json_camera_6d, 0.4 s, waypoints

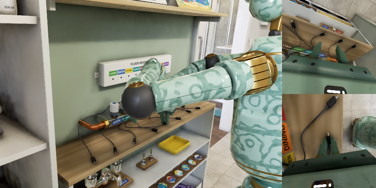R 126 144 1236, 11 83 54, 85 20 -48, 13. L -8 95 953, -26 87 42, -56 22 -80, 47. Base. Camera 515, 5 -95 -30
{"right": {"position": [0.126, 0.144, 1.236], "rotation": [0.512, -0.516, 0.687, 0.851, 0.201, -0.484], "gripper": 0.013}, "left": {"position": [-0.008, 0.095, 0.953], "rotation": [0.786, 0.446, -0.429, -0.561, 0.221, -0.798], "gripper": 0.047}, "base": [0.000, 0.000, 0.000]}

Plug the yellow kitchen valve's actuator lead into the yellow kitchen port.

{"right": {"position": [0.128, 0.147, 1.235], "rotation": [0.124, -0.668, 0.734, 0.992, 0.079, -0.096], "gripper": 0.016}, "left": {"position": [-0.008, 0.095, 0.953], "rotation": [0.786, 0.446, -0.429, -0.561, 0.221, -0.798], "gripper": 0.047}, "base": [0.000, 0.000, 0.000]}
